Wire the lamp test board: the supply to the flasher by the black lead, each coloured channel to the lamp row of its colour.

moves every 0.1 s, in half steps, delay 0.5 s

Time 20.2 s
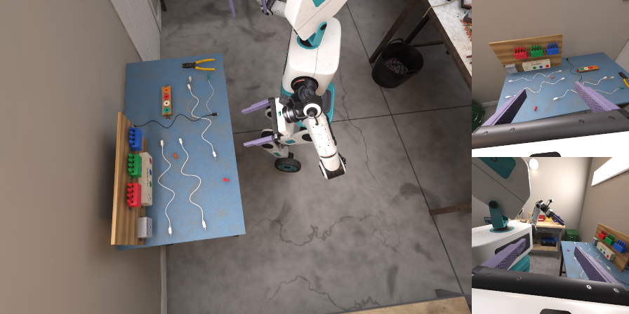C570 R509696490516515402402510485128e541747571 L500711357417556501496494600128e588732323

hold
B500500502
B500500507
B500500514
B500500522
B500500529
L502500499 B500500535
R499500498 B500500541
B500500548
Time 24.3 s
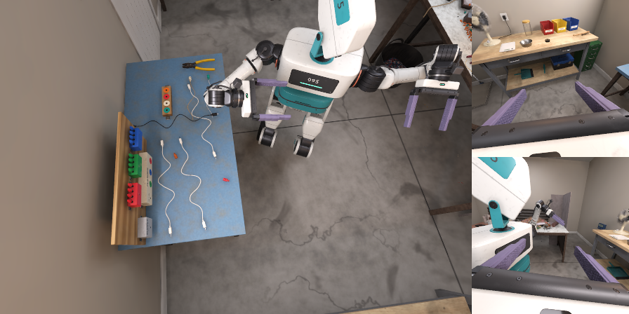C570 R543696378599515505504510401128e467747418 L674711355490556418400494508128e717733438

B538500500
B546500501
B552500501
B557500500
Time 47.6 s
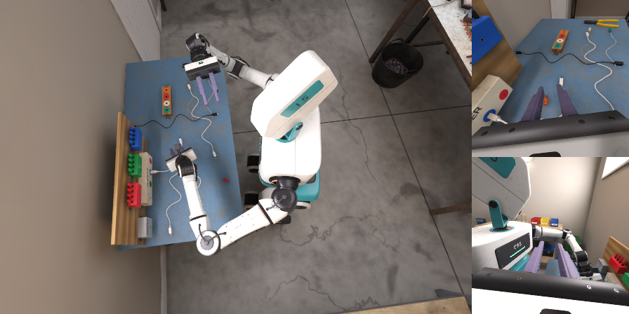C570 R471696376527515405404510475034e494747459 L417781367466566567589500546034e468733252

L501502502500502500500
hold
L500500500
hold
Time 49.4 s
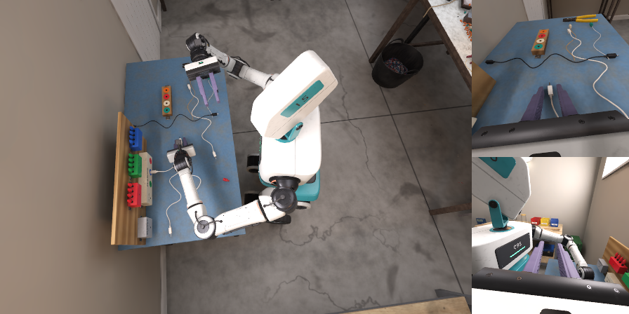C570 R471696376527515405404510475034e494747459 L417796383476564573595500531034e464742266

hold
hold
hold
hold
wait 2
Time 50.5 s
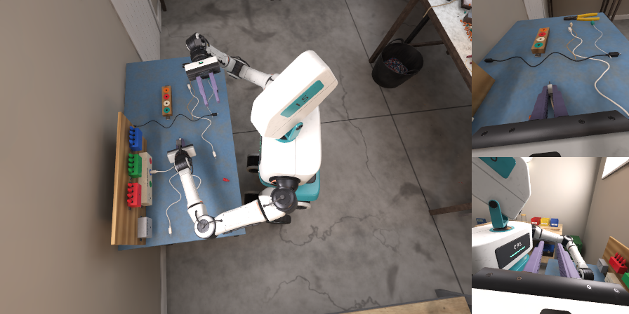C570 R471696376527515405404510475034e494747459 L417797383476564573595500531012e464742266

L486484478500466500500
L486496478500464500500
L485498477500464500500
L486496478500464500500
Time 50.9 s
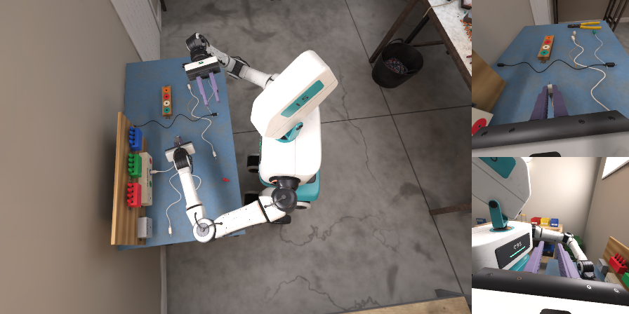C570 R471696376527515405404510475034e494747459 L416782379469564570591500540012e464734262

L486496478500464500500
L486498478500464500500
L486498476500464500500
L488498474500464500500e493500522
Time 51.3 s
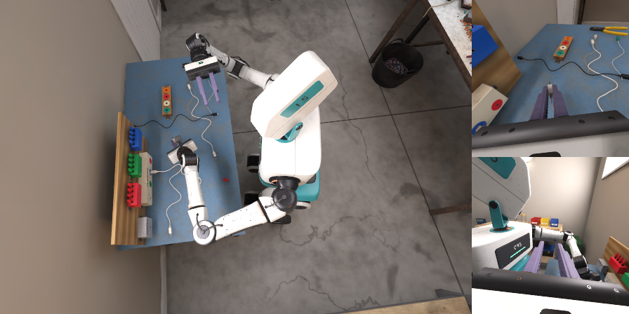C570 R471696376527515405404510475034e494747459 L413780374451564560578500563012e464735261

L489498476500464500500e492500527
L488496474500464500500
L490498473500464500500
L490500473500464500500
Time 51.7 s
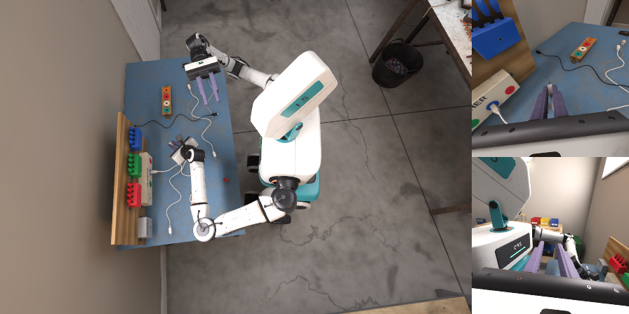C570 R471696376527515405404510475034e494747459 L409779369437564544558500582012e464738265

L490502473500464500500
L490502471498464501500
L490504471498466501500
L486508471500466500500e493488533
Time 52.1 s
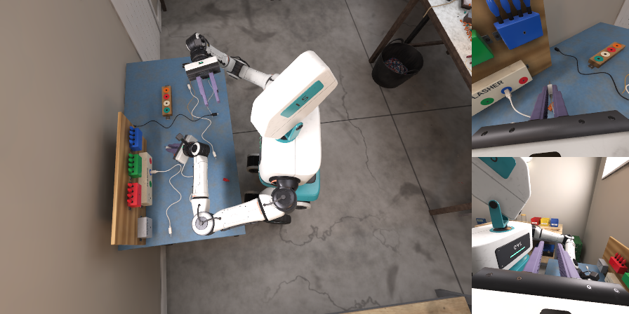C570 R471696376527515405404510475034e494747459 L407778364427564526533500594012e462738271

L478514471500468500500e491474530
L466520477500478500500e492472524
L460526486499488498500e496482515
L471520493e498494508
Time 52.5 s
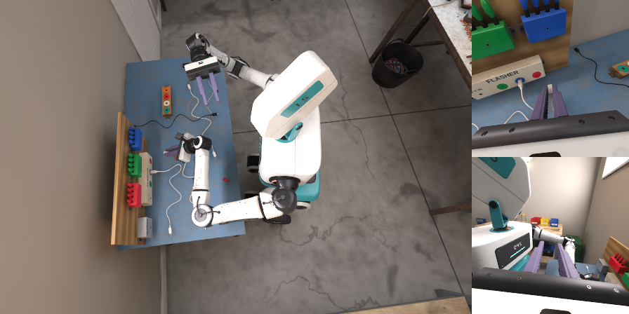C570 R471696376527515405404510475034e494747459 L405779357423563505507500600012e461740279

L486508497500498500500
L496502498
hold
hold
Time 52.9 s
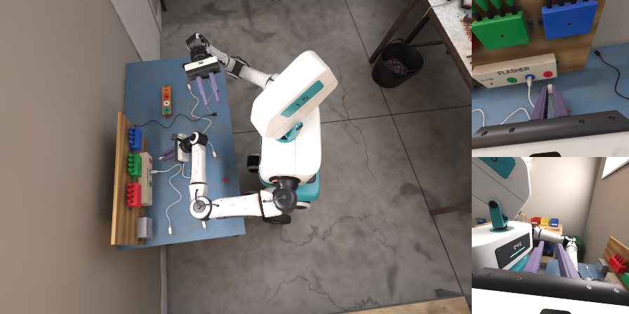C570 R471696376527515405404510475034e494747459 L398783353424564491489500599012e460735284

hold
hold
L490500499
L482500498
L479500497
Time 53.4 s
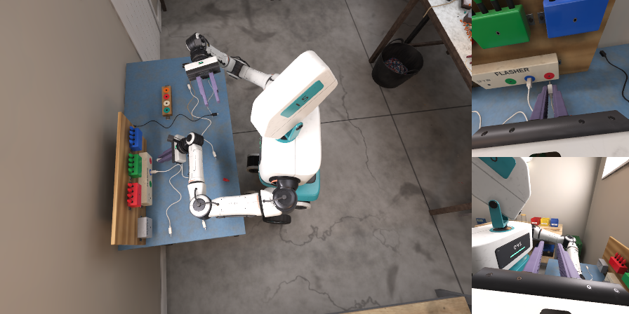C570 R471696376527515405404510475034e494747459 L396784352424564490488500599012e460735285

L482500498
L484500498
L487500499
L487500499
L489500498
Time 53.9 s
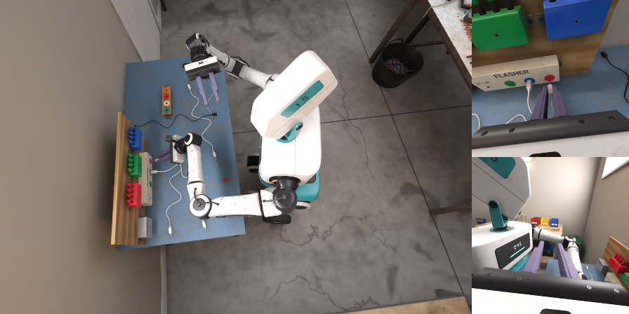C570 R471696376527515405404510475034e494747459 L393785352424564490488501599012e459735285

L489500498
L492500498501502502500
hold
hold
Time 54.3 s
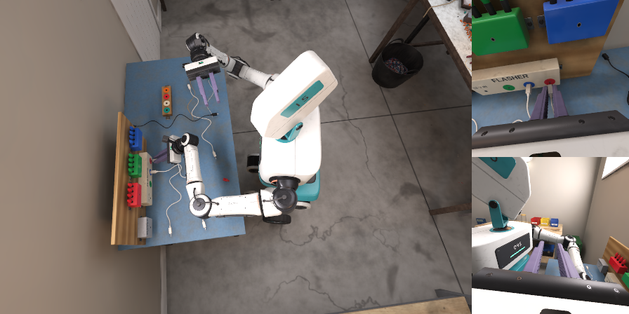C570 R471696376527515405404510475034e494747459 L390785352424564490488501599012e459735285

L486500497
L475500495
L468500495
L462500494
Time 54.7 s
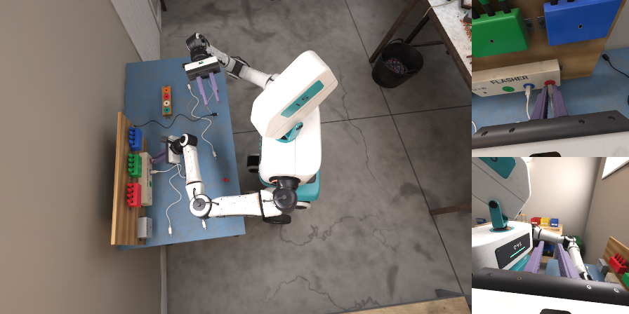C570 R471696376527515405404510475034e494747459 L389785351424564491489500599012e459735285

L470500494
hold
L482500495
L493500497
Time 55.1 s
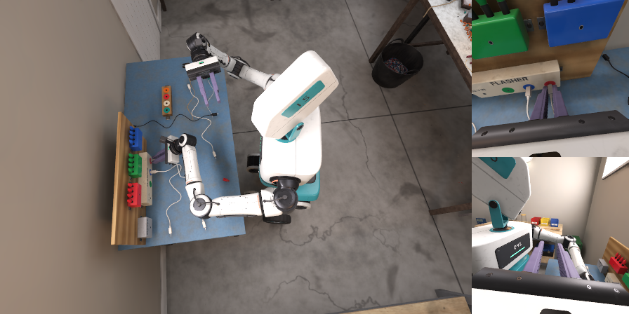C570 R472696376527515405404509475034e494747459 L387785351425565491489500599012e459735285

L502498499
L504498499
L499498498
L494498499
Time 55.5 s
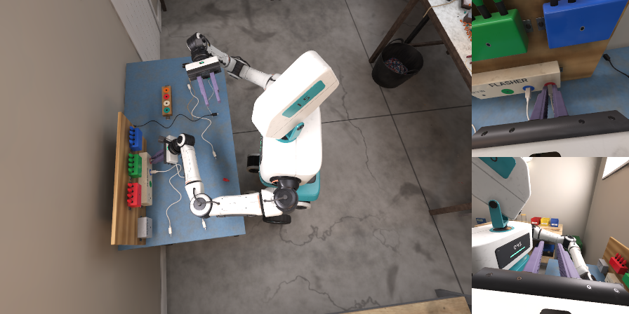C570 R472696376527515405404509475034e494747459 L387785351425566491489500599012e459735285

L493498497
hold
hold
L500500500500500500500
